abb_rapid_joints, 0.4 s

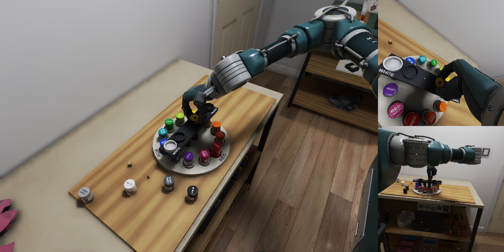R joints 89 55 -99 120 48 -72 81, 528 -150 122, 0 1 -100, 99 -11 -1, 22, tips 13 28 124, 23 64 126, 6 64 124, -10 43 56, -22 42 51. Torso joints 694. Base. Camera 233 289 609, 42 -57 -71, -82 -58 -1
MoveAbsJ [89.1,54.7,-99.3,120.0,47.8,-72.4,80.6], vmax, fine, tool0;
g_MoveTo 21.6;
Set_thumb [12.7,27.8,124.0];
Set_index [22.7,64.4,125.9];
Set_middle [6.5,64.3,124.4];
Set_ring [-10.4,42.8,55.7];
Set_little [-22.0,42.1,50.7];
Set_torso [693.9];
Set_base [0.0,0.0,0.0];

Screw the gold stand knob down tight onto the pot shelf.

MoveAbsJ [89.1,54.0,-99.4,120.2,47.2,-73.9,82.0], vmax, fine, tool0;
g_MoveTo 22.9;
Set_thumb [12.6,26.5,124.0];
Set_index [22.9,65.7,125.9];
Set_middle [6.2,65.7,124.5];
Set_ring [-10.6,43.1,55.6];
Set_little [-21.4,41.3,51.2];
